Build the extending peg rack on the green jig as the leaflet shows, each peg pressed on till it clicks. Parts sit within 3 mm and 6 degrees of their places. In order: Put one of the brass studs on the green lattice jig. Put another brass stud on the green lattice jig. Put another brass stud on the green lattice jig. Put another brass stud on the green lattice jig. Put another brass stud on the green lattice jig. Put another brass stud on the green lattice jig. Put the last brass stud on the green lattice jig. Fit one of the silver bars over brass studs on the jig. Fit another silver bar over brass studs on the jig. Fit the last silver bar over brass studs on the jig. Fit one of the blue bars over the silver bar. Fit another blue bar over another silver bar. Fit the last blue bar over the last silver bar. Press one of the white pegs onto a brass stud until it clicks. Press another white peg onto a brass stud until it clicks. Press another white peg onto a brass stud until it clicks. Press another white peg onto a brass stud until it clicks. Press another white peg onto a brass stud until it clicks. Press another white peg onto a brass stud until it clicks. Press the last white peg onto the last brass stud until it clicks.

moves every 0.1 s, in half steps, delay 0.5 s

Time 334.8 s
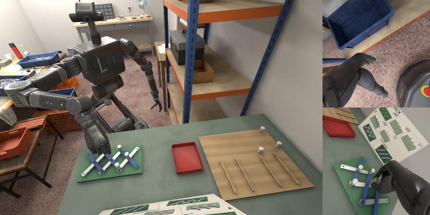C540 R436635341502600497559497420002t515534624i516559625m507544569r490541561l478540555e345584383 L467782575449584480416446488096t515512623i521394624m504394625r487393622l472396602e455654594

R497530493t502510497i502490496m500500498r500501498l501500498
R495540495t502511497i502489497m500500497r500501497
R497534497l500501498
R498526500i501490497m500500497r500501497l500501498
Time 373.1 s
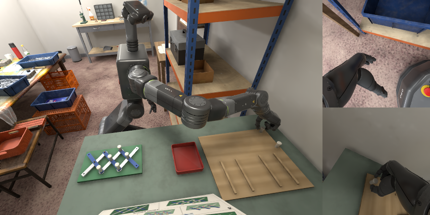C540 R624650377500600500599500486015t515526625i515568626m506544574r490540566l479539560e528591349 L459782564482584448455446429096t515512623i521394624m504394625r487393622l472396602e437654567

hold
Ri500494500
Rt499505500i500494500
Rt500505500i501494500
Rt500505500i501493500
Rt501503499i501495499l500500499
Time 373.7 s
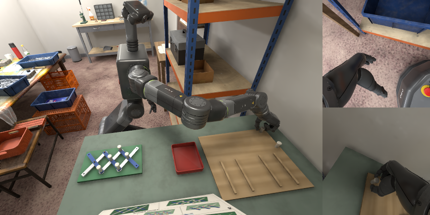C540 R624651377500600500599500486013t515527625i515567626m506544574r490540566l479539560e528591349 L459782564482584448455446429096t515512623i521394624m504394625r487393622l472396602e437654567

Rt501505498i501494497m500500498r500500498l500500498
R498496501m500500497r500500497l501500497
R498490501t500505498i500496498m500500497
R500482500m500500497r500500497l500500498
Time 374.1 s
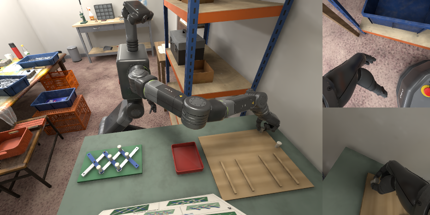C540 R624651377500600500599500486003t515533625i516560626m506544574r490540566l479539560e528591349 L459782564482584448455446429096t515512623i521394624m504394625r487393622l472396602e437654567

R500476500
R501464502500498500500
R499446503m500500498r499501499l500501499e496476497
R491434516499496498500
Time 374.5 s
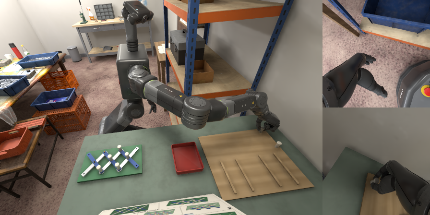C540 R624651377500600500599500486003t515533625i516558626m506544572r491540564l479539558e528591349 L459782564482584448455446429096t515512623i521394624m504394625r487393622l472396602e437654567

R473434539498494496500
R461454555500490496500
R460474557500490496500
R469492544
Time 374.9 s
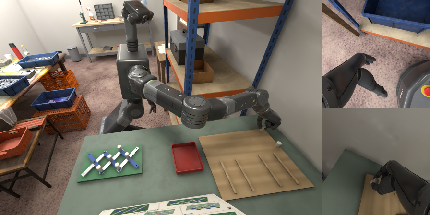C540 R624647377500600500599500487003t515533624i516558625m506544570r491540562l478539556e528590349 L459782564482584448455446429096t515512623i521394624m504394625r487393622l472396602e437654567

R485498526
hold
R501500502
hold
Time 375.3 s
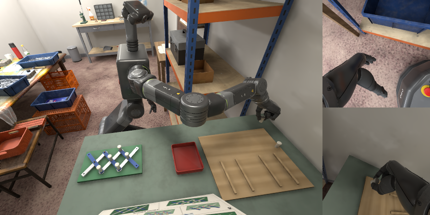C540 R620636383502600499600498490003t515534624i516558625m506544568r490541561l478540555e525586347 L459782564482584448455447429096t515512623i521394624m504394625r487393622l472396602e437654567

hold
hold
B498501498
B493503490
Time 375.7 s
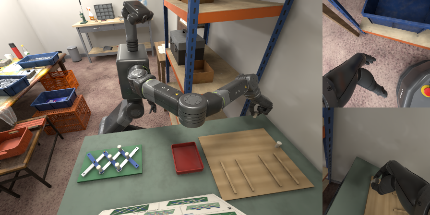C540 R616635389503600499600497493003t515534624i516558625m506544568r490541561l478540555e525586346 L459782564482584448455447429096t515512623i521394624m504394625r487393622l472396602e437654567

B484507479
B475512468
B467516458
B461520448
Rt502505499 B455524439
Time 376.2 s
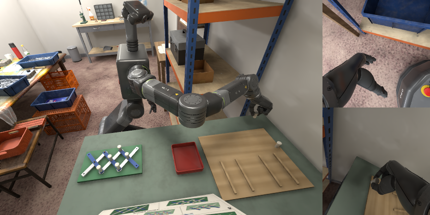C540 R616635389503600499600497493003t515534624i516558625m506544568r490541561l478540555e524586346 L459782564482584448455446429096t515512623i521394624m504394625r487393622l472396602e437654567

B449527431
B444529425
B441531421
B440532419
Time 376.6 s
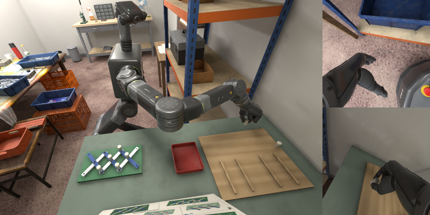C540 R600635378503600499599497485003t515534624i516558625m506544568r490541561l478540555e504586343 L458782566478584450449447433096t515512623i521394624m504394625r487393622l472396602e436654571

B439533418
B439533417
B441532419
B443530423
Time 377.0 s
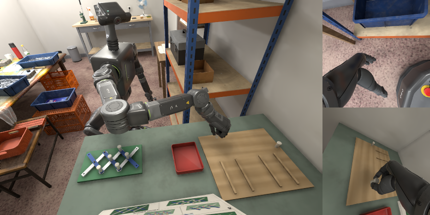C540 R559635359502600499594497466003t516534624i516558625m506544568r490541561l478540555e459586343 L457782570469584455437446444096t515512623i521394624m504394625r487393622l472396602e436654580

B445529427
B451526434
B457523441
Rt500504499 B463519450
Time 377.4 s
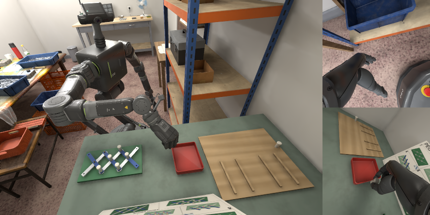C540 R497634346502600498582497442003t516534624i516558625m506544568r490541561l478540555e404586355 L455782577458584465424447462096t515512623i521394624m504394625r487393622l472396602e437654590

B470514461
B478510471
B487506482
hold
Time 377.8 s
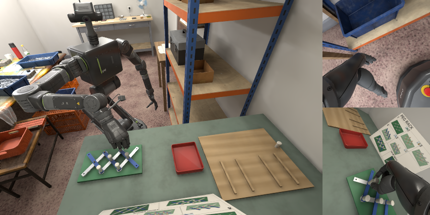C540 R449634348502600498568497427003t516534624i516558625m506544568r490541561l478540555e359586376 L455782583452584474418447479096t515512623i521394624m504394625r487393622l472396602e441654599

hold
hold
hold
hold
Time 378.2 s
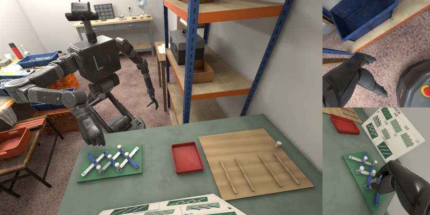C540 R425634352502600497560497420003t516533624i516558625m506544568r490541561l478540555e335586392 L456782585449584479416447488096t515512623i521394624m504394625r487393622l472396602e444654604

hold
hold
hold
R504514493t500507498i501494498
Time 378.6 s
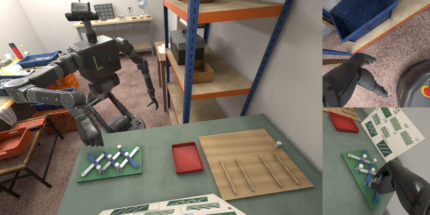C540 R425635352501600498560497420003t516533624i516558625m506544568r490541561l478540555e333586394 L456782585449584480416446488096t515512623i521394624m504394625r487393622l472396602e444654604

R505530489t500511497i502490497m500500498r500501498l501500499
R505538489t500512496i502488496m500500497r500501497l501501498
R501536494
R500528498m500500497r500501497l500501498
R500522500t502511497l500500498
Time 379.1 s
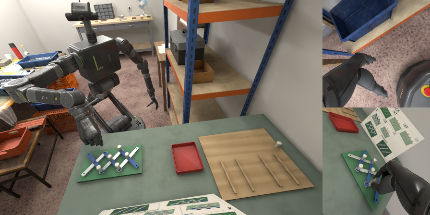C540 R424635352501600497559497420003t516533624i516558625m506544568r490541561l478540555e333586394 L456782585449584480416446488096t515512623i521394624m504394625r487393622l472396602e444654604

Rm500501498l500500498
hold
R500500502
hold
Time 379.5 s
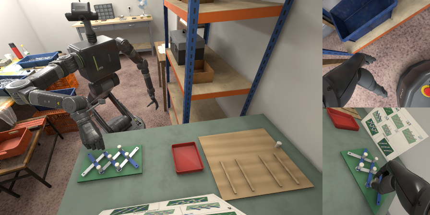C540 R425640350501600498560497420002t515535624i516558625m506544566r490542559l479541554e334588394 L456782585449584480416446488096t515512623i521394624m504394625r487393622l472396602e444654604

hold
hold
hold
hold
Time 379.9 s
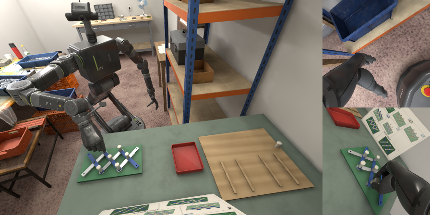C540 R425644350501600497559497420002t515534624i516558625m506545564r490543557l478541551e334589394 L456782585449584480416446488096t515512623i521394624m504394625r487393622l472396602e444654604

hold
hold
hold
R500500500
R500502500
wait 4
R500498502
hold
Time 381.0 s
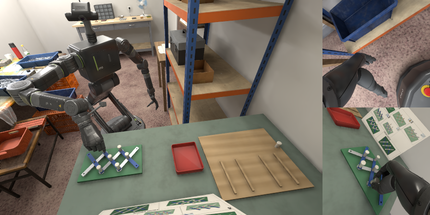C540 R425644351501600497560497420002t515534624i516558625m506545563r490543556l478541551e334589394 L456782585449584480416446488096t515512623i521394624m504394625r487393622l472396602e444654604

R500498502
hold
Rt503512496m500500499r500501499
hold
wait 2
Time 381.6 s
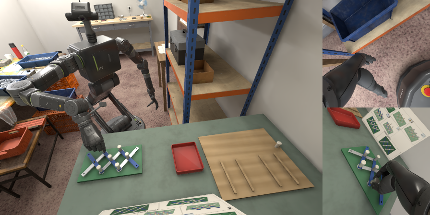C540 R425644351501600497560497420002t515534624i516558625m506545563r490543556l478541551e334589394 L456782585449584480416446488096t515512623i521394624m504394625r487393622l472396602e444654604

R502500500
R502502500
R502504500
R500504500
R500504500
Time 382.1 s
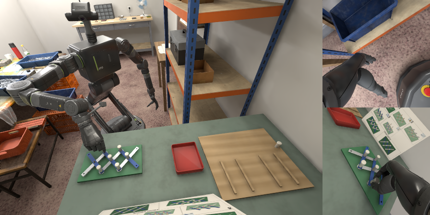C540 R425644351501600497560497420002t516535624i516558625m506545563r490543556l478541551e334589394 L456782585449584480416446488096t515512623i521394624m504394625r487393622l472396602e444654604

hold
R502502500
hold
hold
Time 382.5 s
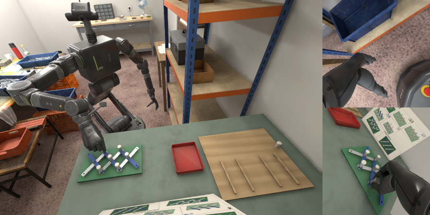C540 R425645351501600497559497420002t516535624i516558625m506545563r490543556l478541551e334589394 L456782585449584480416446488096t515512623i521394624m504394625r487393622l472396602e444654604

R500500500
hold
hold
Rt501511497
